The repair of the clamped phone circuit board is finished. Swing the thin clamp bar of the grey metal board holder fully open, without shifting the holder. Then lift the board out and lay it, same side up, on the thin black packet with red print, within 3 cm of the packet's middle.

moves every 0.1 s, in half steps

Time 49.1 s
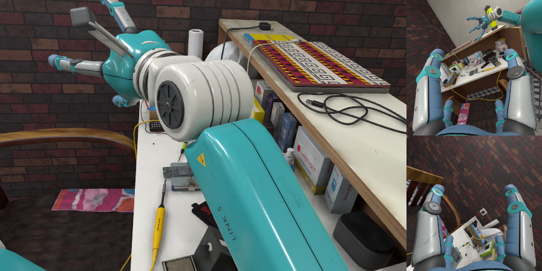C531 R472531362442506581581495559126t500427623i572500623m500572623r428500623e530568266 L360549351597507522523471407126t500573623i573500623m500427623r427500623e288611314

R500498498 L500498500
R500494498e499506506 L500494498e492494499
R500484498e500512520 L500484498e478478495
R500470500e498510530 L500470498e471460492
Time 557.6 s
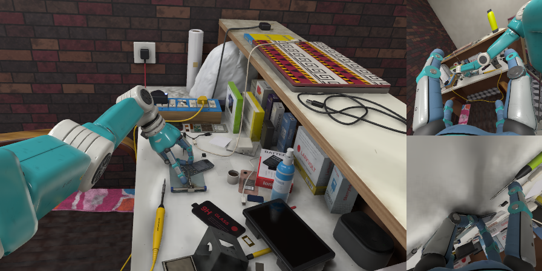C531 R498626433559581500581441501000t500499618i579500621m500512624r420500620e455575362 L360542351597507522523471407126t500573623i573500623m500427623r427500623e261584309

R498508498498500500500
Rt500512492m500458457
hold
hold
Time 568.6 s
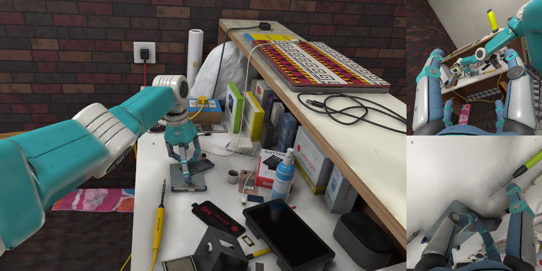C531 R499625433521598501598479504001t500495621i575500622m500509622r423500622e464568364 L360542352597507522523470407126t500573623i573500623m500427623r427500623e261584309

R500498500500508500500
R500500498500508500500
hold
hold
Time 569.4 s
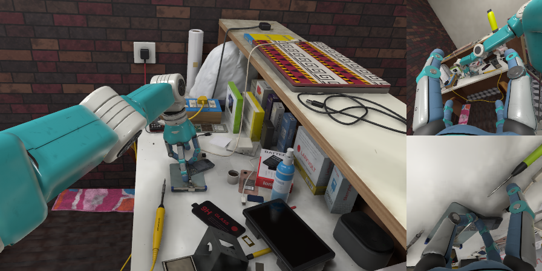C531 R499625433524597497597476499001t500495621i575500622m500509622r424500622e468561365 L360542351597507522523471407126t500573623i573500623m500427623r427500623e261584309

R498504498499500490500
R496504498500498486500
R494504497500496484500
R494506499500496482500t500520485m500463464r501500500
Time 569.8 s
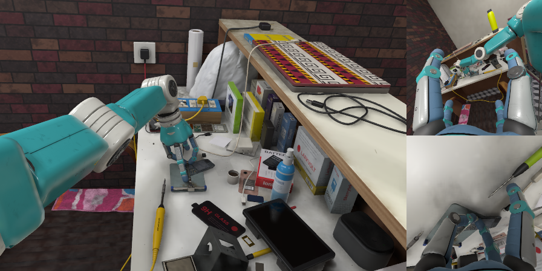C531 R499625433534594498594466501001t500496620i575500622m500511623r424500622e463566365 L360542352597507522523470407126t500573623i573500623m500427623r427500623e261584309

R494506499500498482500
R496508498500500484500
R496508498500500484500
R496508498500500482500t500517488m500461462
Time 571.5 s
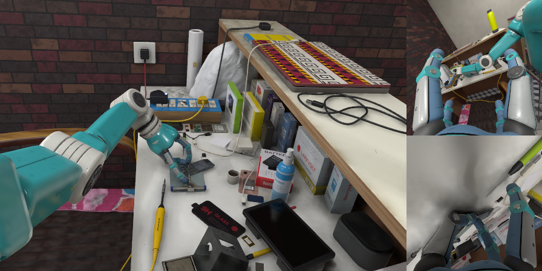C531 R498625433567574505575433496000t500496620i575500622m500507621r423500621e451580359 L360542351597507522523471407126t500573623i573500623m500427623r427500623e261584309

R501538488521502497500
R501542488524502499500
R501548488526502501500
R501552488524502503500
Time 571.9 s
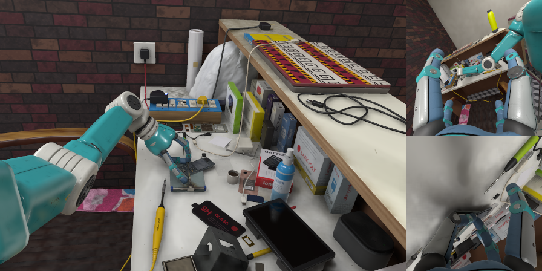C531 R498624433570570509571430492000t500496621i575500622m500506622r422500620e449583357 L360542351597507522523471407126t500573623i573500623m500427623r427500623e261584308

hold
hold
R503552490524502499500
R501550490526504489500
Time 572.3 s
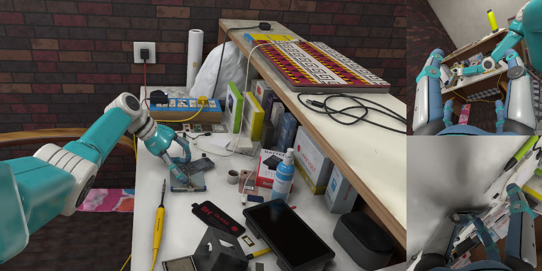C531 R498624433572568509569428492000t500496621i575500622m500506622r422500620e449584357 L360542351597507522523471407126t500573623i573500623m500427623r427500623e261584308

R501548490526504487500
R503546492526504487500
R501544492528504487500t500522481m500468467r502500501
R503542494528504485500
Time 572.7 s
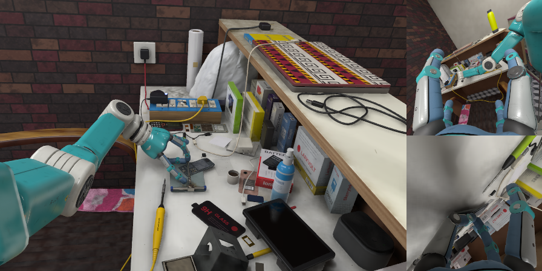C531 R498624433581558509559420489000t500496621i575500622m500506622r422500620e449584356 L360542351597507522523471407126t500573623i573500623m500427623r427500623e261584309

R503542494528506485500
R503540494528506487500
R501540494529504492500r501500501
R500540496529502495500
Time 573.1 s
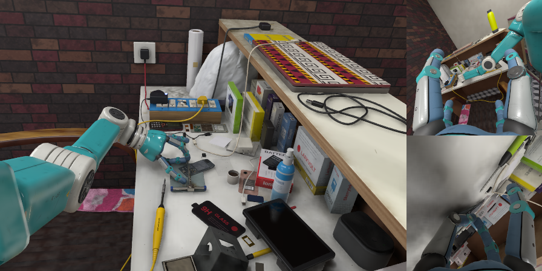C531 R498623433587548509549414484000t500496620i575500622m500507622r422500620e449583357 L360542351597507522523471407126t500573623i573500623m500427623r427500623e261584309

R502540496528502499500
R502540496528502499500
R502540498529502497500
R502540498529502497500
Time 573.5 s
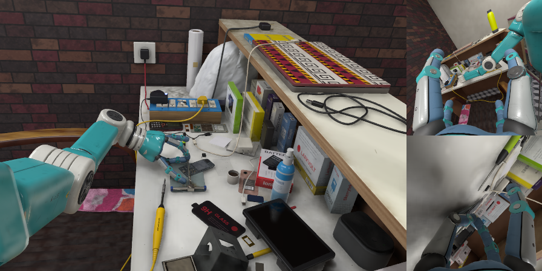C531 R498623432589545510546413482000t500496620i575500622m500507622r422500620e449583357 L360542351597507522523471407126t500573623i573500623m500427623r427500623e261584309

R502540498530502500500
R502540498530502500500
R500540500532502500500
R502540500534502502500
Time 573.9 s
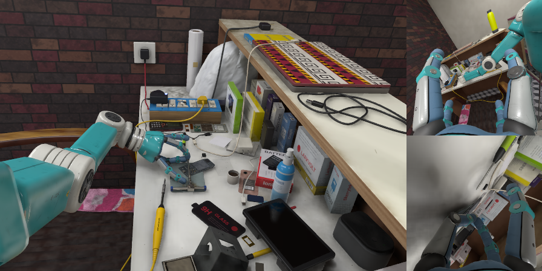C531 R498622432590542510543412479000t500496620i575500622m500507622r421500619e449583357 L360542351597507522523471407126t500573623i573500623m500427623r427500623e261584309

R500540500534502502500
R500540500534502502500
R500542502536502502500
R500542502536502504500
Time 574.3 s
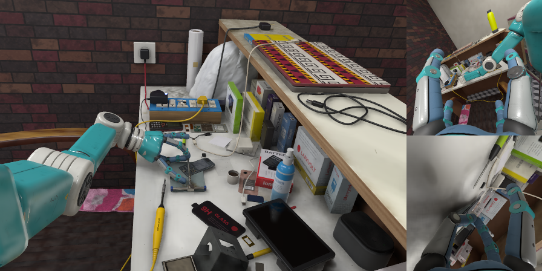C531 R498621432591540511542413475000t500496620i575500622m500507622r421500619e449584356 L360542351597507522523471407126t500573623i573500623m500427623r427500623e261584309

R500542502534502504500
hold
hold
R500542502535502508500
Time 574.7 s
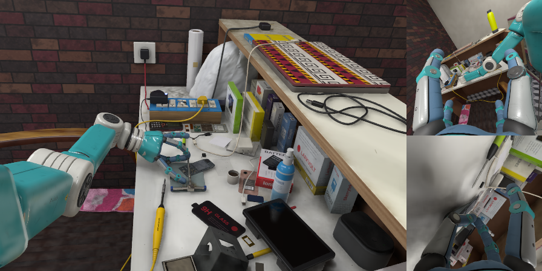C531 R498621432591539511541413474000t500496620i575500622m500507622r421500619e448584356 L360542351597507522523471407126t500573623i573500623m500427623r427500623e261584309

R502540502537502509500
R500538500539500509500
R500538500539500509500
R502540500537500509500
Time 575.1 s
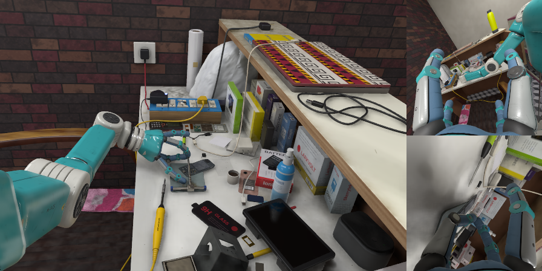C531 R498620432590540514543415469000t500496620i575500622m500507622r420500619e447588354 L360542350597507522523471407126t500573623i573500623m500427623r427500623e261584309

R502540502535502510500
R502540502535502510500
R500540500537500509500
R500540500537500509500
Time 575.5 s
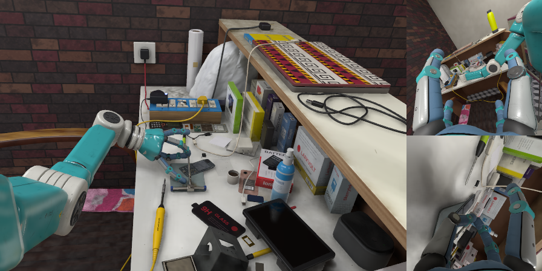C531 R499619432590541517544417465000t500496620i575500622m500507622r420500619e446591352 L360541350597507522523471407126t500573623i573500623m500427623r427500623e261584309

R502540500535502510500
R502540500535500512500
R502540500535500512500
R502540500533502510500
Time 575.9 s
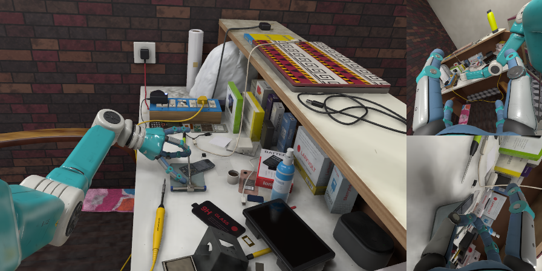C531 R499618431588543520547421461000t500496620i575500622m500506622r419500619e445593349 L360541350597507522523471407126t500573623i573500623m500427623r427500623e261584309

R500540500533502510500
R500540500533502510500
R502540500531502510500
R502540500529502510500e507528475
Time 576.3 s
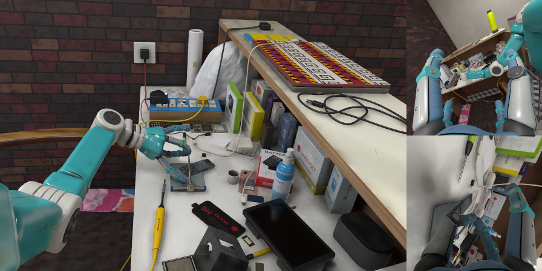C531 R499617431588543522548423458000t500496620i575500622m500506622r419500619e445595348 L360541350597507522523471407126t500573623i573500623m500427623r427500623e261584309

R502538500529502510500
R502538500529502510500
R502536500529502510500
R502536500527502509500
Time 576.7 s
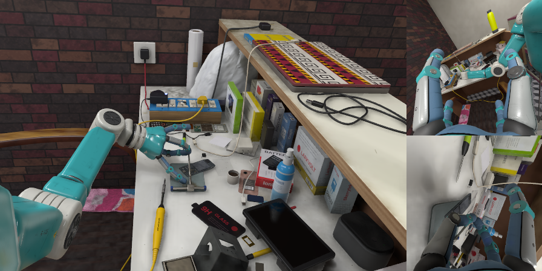C531 R499616430587543525550426455000t500496620i575500622m500506622r419500618e445597346 L360541351597507522523471407126t500573623i573500623m500427623r427500623e261584309

R502534500527502509500
R502532500527502509500
R500532500525502509500
hold
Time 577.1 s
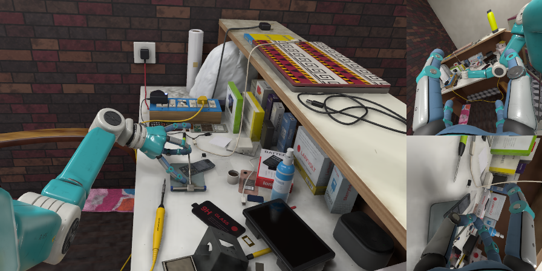C531 R499615430586543527551428452000t500496620i575500622m500506622r419500619e445598345 L360542351597507522523471407126t500573623i573500623m500427623r427500623e261584309

R500534500521502507500
hold
hold
R500532500
R500528500519502506500
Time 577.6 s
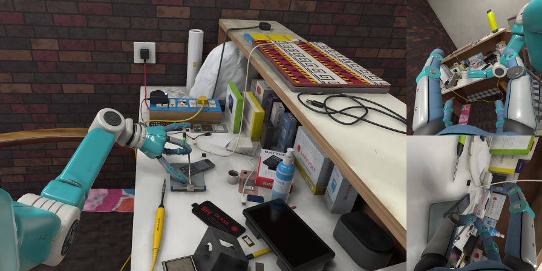C531 R499615430586543527551429451000t500496620i575500622m500506622r419500619e445598344 L360542351597507522523471407126t500573623i573500623m500427623r427500623e261584309

R500524498520502504500
R500522496
R500520496520500504500
R500516496
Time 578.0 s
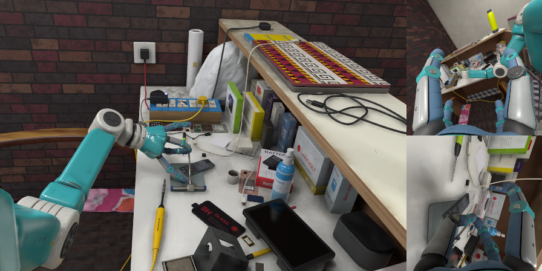C531 R499614430586543529551431449000t500496620i575500622m500506622r419500619e444599343 L360542351597507522523471407126t500573623i573500623m500427623r427500623e261584309

R500514496518500504500
R500512496516502502500
R500512496516502502500
R500510496516500502500
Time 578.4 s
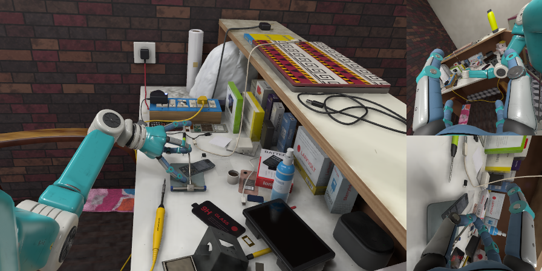C531 R499614429586541530551433446000t500496620i575500622m500506622r421500620e444600342 L360542351597507522523471407126t500573623i573500623m500427623r427500623e261584309

R499510496516500502500
R499508496514500502500t500522482m500468468r503500502
R500508496514500502500
R500506496516498500500
